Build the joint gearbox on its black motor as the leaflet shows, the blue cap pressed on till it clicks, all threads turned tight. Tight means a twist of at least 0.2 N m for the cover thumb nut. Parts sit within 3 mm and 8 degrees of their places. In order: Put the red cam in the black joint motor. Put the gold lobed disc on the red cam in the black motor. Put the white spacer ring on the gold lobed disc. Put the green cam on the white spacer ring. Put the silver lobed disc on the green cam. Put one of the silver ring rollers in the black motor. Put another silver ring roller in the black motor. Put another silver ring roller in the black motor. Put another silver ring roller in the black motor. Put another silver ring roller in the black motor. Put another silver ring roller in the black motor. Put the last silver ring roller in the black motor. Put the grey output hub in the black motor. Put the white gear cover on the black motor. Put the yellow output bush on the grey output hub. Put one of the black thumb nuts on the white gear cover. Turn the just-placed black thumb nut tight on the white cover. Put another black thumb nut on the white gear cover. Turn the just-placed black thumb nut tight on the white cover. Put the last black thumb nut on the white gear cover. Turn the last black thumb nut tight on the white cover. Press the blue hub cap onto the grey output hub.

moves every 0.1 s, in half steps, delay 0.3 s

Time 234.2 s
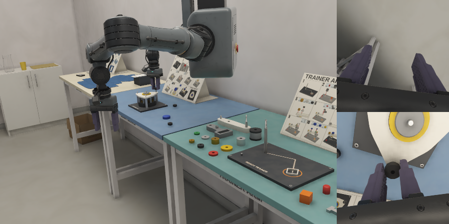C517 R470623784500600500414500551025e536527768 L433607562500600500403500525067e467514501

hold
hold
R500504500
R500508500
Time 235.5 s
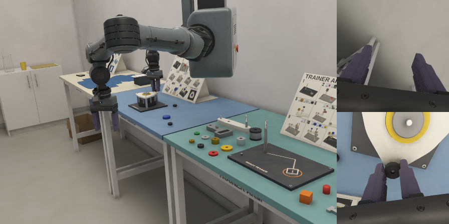C517 R470625784500600500422500562025e535528768 L433607562500600500403500525067e467514501

R500502500500610500500
R500502500500610500500
R500502500500610500500
R500502500500608500500e500502500
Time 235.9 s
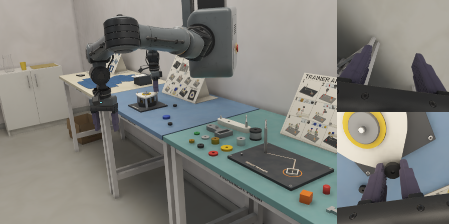C517 R470625784500600500494500600025e536529768 L433607562500600500403500525067e467514501

R500502500500608500500
R500502500500610500500
R500502500500610500500
R500502500500610500500
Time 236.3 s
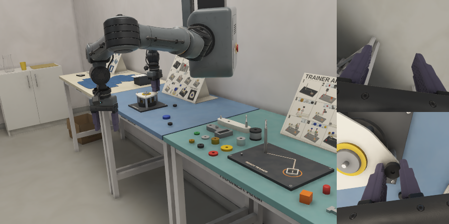C517 R470625784500600500570500571025e536531768 L433607562500600500403500525067e467514501

R500502500500610500500
R500502500500608500500e500500500
R500502500500610500500
R500502500500610500500
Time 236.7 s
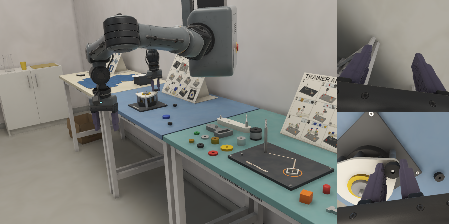C517 R470625784500600500600500495025e537532768 L433607562500600500403500525067e466514501

R500502500500610500500
R500502500500608500500
R500502500500608500500
R500502500500610500500e498502501
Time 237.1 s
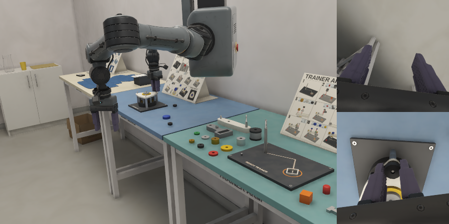C517 R469625784500600500571500429025e537533768 L433607562500600500403500525067e466514501

R500502500500610500500
R500502500500610500500
R500502500500610500500
R500502500500608500500
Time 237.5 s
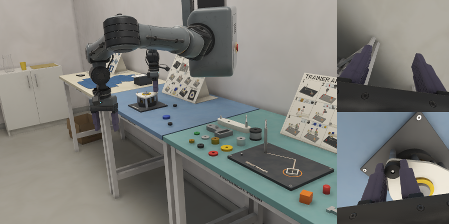C517 R469626784500600500484500401025e537534768 L433607562500600500403500525067e466514501

R500502500500602500500
R500502500500564500500e500498500
hold
hold
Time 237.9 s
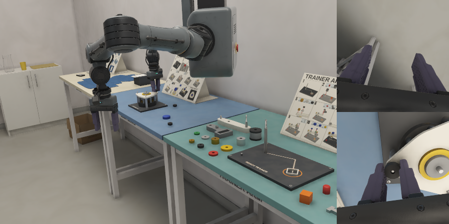C517 R469626784500600500416500446025e537536768 L433607562500600500403500525067e467514501

hold
R500502500500500500510
hold
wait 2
R500502500
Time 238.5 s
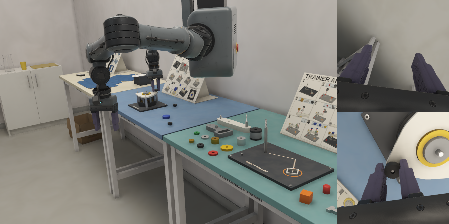C517 R470626784500600500404500472025e537536768 L433607562500600500403500525067e467514501

hold
R500500500500474500500
R500500500500430500500
R500500500500402500500
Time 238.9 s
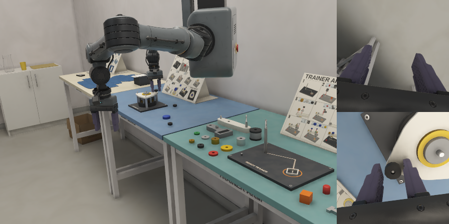C517 R470626784500600500404500472035e537536768 L433607562500600500403500525067e467514501

R500498500500394500500
R500498500500392500500
R500500500500392500500e500492500
R499500498500392500500
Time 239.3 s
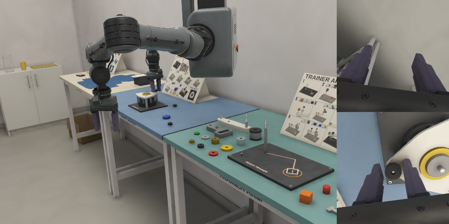C517 R470626784500600500426500433035e537536768 L433607562500600500403500525067e467514501

R499498498500392500500
R500500500500392500500
R500500500500392500500e497488499
R500500500500392500500
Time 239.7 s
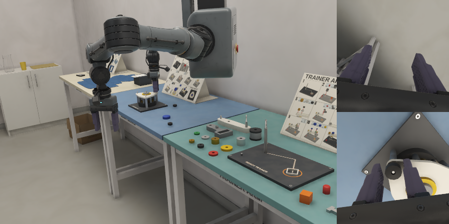C517 R470626784500600500500500400035e537535768 L433607562500600500403500525067e467515501

R500500500500394500500
R503500501500392500500
R500500500500392500500
R500500500500392500500
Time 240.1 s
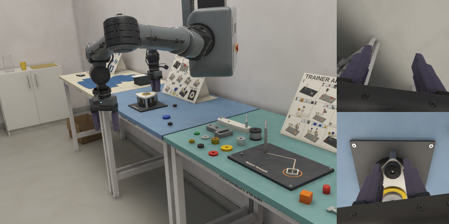C517 R469626784500600500574500433035e536533768 L433607562500600500403500525067e466514501

R500500500500392500500e498488501
R500500500500392500500
R498498501500394500500
R500500500500394500500
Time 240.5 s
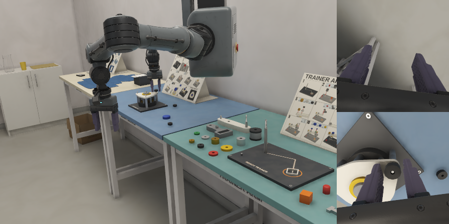C517 R470626784500600500600500509035e536532768 L433607562500600500403500525067e466514501

R500500500500392500500
R503500501500392500500
R500500500500392500500e500490500
R500500500500392500500
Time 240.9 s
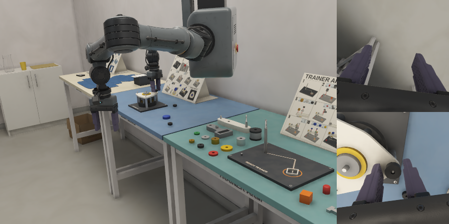C517 R469626784500600500569500573035e536531768 L433607562500600500403500525067e467514501

R498498501500392500500
R500500500500392500500
R500500500500392500500
R500500500500418500465e496492498
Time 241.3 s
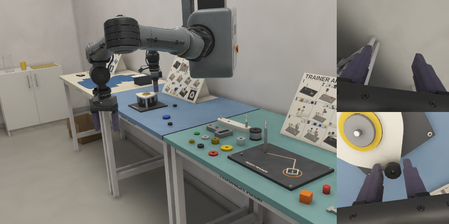C517 R470626784500600500482500598035e536529768 L433607562500600500403500525067e467515501

R500500500500462500500
hold
hold
hold
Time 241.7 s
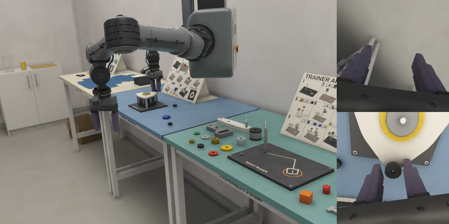C517 R470626784500600501423500564035e535528768 L433607562500600500403500525067e467514501

hold
R500500500500526500500
R500500500500572500500
R500500500498604501500
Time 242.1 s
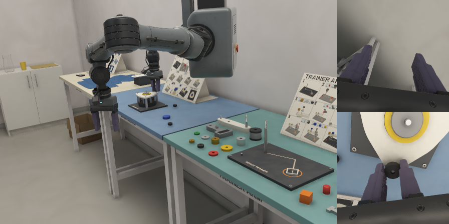C517 R470626784500600501417500556025e535527768 L433607562500600500403500525067e467514501

R500500500498614501500
R500500500500616500500e500500500
R500500500500616500500
R500500500500616500500
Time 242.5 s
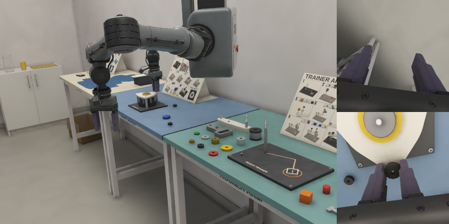C517 R470626784500600500462500593025e536529768 L433607562500600500403500525067e467514501

R500500500500616500500
R500500500500616500500
R500500500500616500500
R500500500500616500500
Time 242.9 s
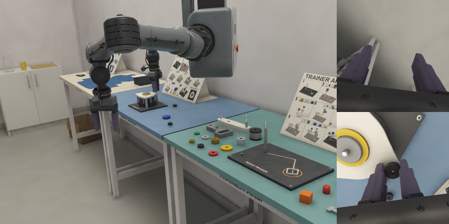C517 R470626784500600500548500588025e536530768 L433607562500600500403500525067e467514501

R500500500500616500500e502500499
R500500500500614500500
R500500500500616500500
R500500500500616500500
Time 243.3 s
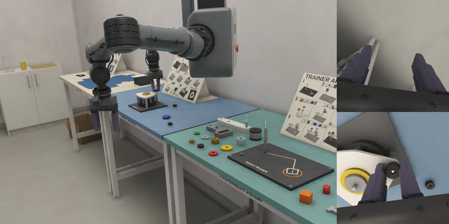C517 R470626784500600500596500528025e536532768 L433607562500600500403500525067e467514501

R501500502500616500500
R501500502500616500500
R500500500500616500500e504502499
R500500500500614500500
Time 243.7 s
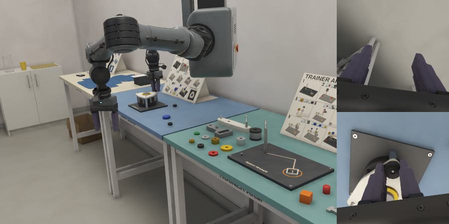C517 R469626784500600500576500435025e536533768 L433607562500600500403500525067e467514501

R502500499500616500500
R502500499500616500500
R502500499500614500500e503500501
R502500499500616500500
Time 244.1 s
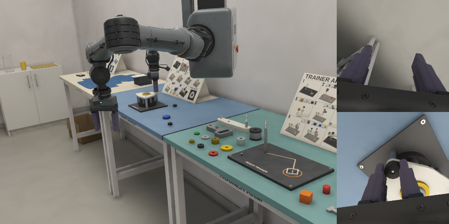C517 R469626784500600500497500400025e537534768 L433607562500600500403500525067e467515501

R502500499500616500500
R502500499500590500500
R502500499499542498500
hold
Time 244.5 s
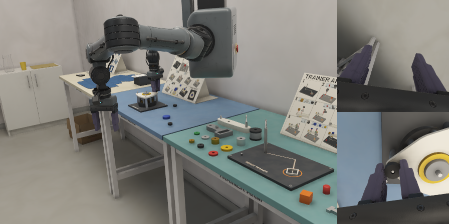C517 R469626784499600500428500431025e537535768 L433607562500600500403500525067e467514501

hold
R502500499500500500510
hold
hold
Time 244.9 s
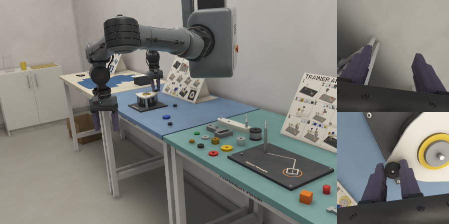C517 R469626784500600500406500465025e538536768 L433607562500600500403500525067e467514501

hold
R500500500500490500500
R498500501500450500500
R498500501500408500500
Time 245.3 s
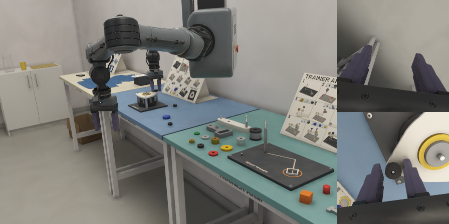C517 R470626784500600500406500465035e538536768 L433607562500600500403500525067e467514501

R500500500500388500500e494490502
R500500500500384500500
R500500500500386500500
R500500500500386500500
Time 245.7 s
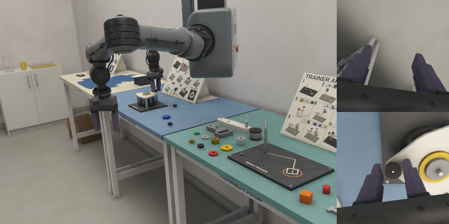C517 R470626784500600500433500426035e538536768 L433607562500600500403500525067e467514501

R499500498500384500500
R500500500500384500500e497490499
R500500500500384500500
R500498500501384502500
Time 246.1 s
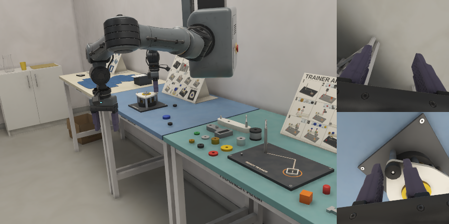C517 R470626784500600499515499401035e537535768 L433607562500600500403500525067e467514501

R500500500500384500500
R500500500500384500500
R500500500500386500500e499488498
R500500500500386500500
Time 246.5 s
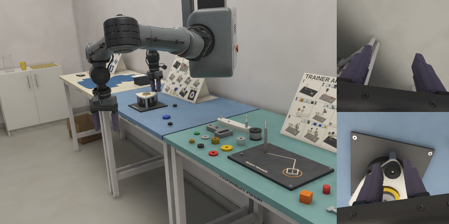C517 R470626784500600500587500450035e537533768 L433607562500600500403500525067e467514501

R498500501501384502500
R501500502500384500500
R503500501500386500500
R500500500500384500500
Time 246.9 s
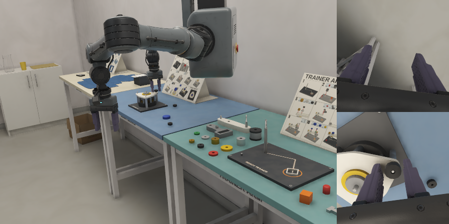C517 R470626784500600500597500524035e536531768 L433607562500600500403500525067e467514501

R500500500500384500500e498488501
R500500500500384500500
R498500501500386500500
R500500500500386500500
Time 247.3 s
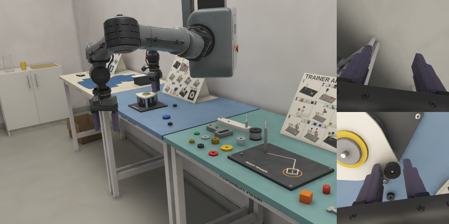C517 R470626784500600500542500591035e536531768 L433607562500600500403500525067e467514501

R500500500500384500500
R500500500500392500465e496486498
R499500498500434500500
R499498498500478500500
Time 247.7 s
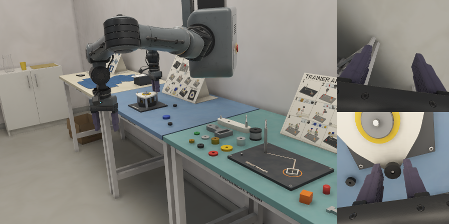C517 R470626784500600500446500584035e535529768 L433607562500600500403500525067e467514501

R500500500
hold
hold
R500500500500508500500
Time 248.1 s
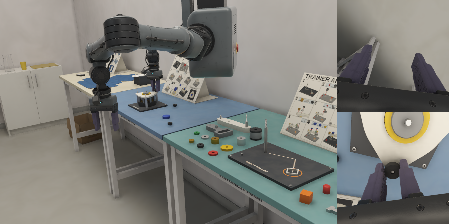C517 R470626784500600501417500556024e535527767 L433607562500600500403500525067e467514501

R500500500498550501500
R500500500498594501500
R500500500500612500500
R500500500500614500500
R500500500500616500500
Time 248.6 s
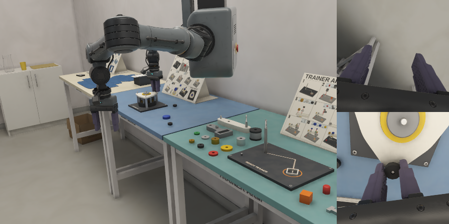C517 R470626784500600500428500569024e535528768 L433607562500600500403500525067e467514501

R500500500500616500500
R500500500500616500500e501504502
R500500500500614500500
R500500500500614500500
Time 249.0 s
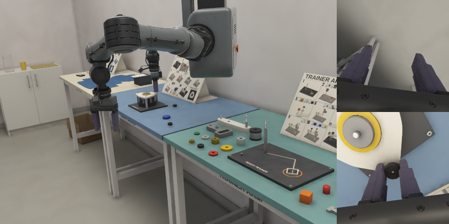C517 R470626784500600500506500600024e536530768 L433607562500600500403500525067e467514501

R500500500500616500500
R500500500500616500500e502500499
R500500500500616500500
R500500500501616502500
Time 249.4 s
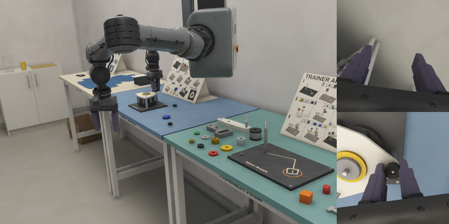C517 R470626784500600500581500558024e536531768 L433607562500600500403500525067e467514501

R500500500501616502500
R500500500500614500500
R500500500500614500500
R500500500500616500500e504502499
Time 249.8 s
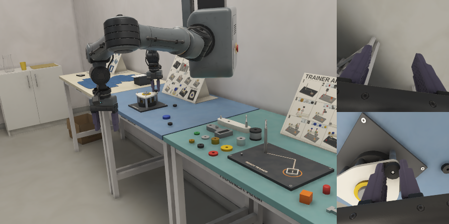C517 R470626784500600500596500473024e536533768 L433607562500600500403500525067e467514501

R500500500501616502500
R500500500500616500500
R500500500500616500500
R500500500500616500500e504500499
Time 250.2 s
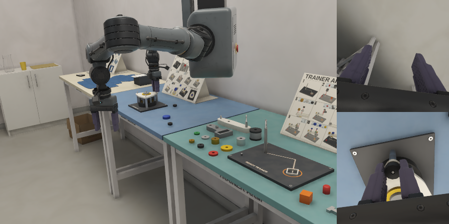C517 R470626784500600499540499409024e536534768 L433607562500600500403500525067e467515501

R500500500502614499500
R500500500502614499500
R500500500500608500500
R500500500500566500500
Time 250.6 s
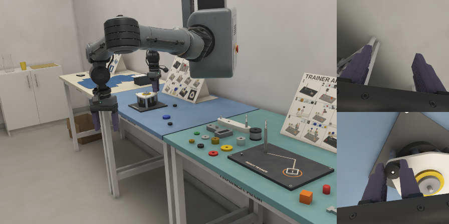C517 R470626784500600500464499407024e537535768 L433607562500600500403500525067e467515501

R500500500500522500500
hold
hold
R500500500500500500511
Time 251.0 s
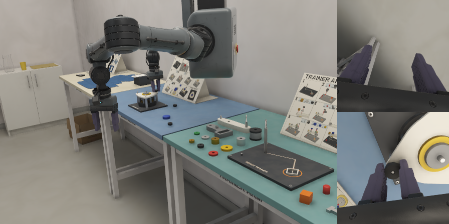C517 R470626784500600500407500463024e538536768 L433607562500600500403500525067e467515501

hold
hold
hold
R500500500500492500500
R500500500500450500500
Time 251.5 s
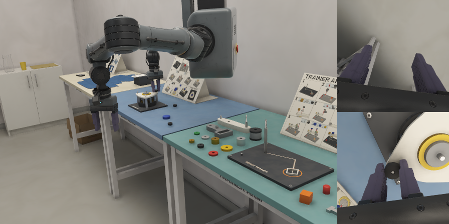C517 R470626784500600500406500465024e538536768 L433607562500600500403500525067e467515501

R500500500500406500500e496492501
R500500500500390500500
R500500500500386500500
R502502499500384500500
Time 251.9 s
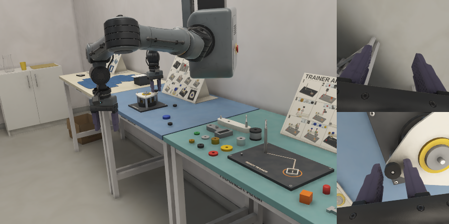C517 R470626784500600500413500450035e538536768 L433607562500600500403500525067e467515501

R500500500500384500500
R500498500500384500500e496488501
R500500500500386500500
R498500501500384500500
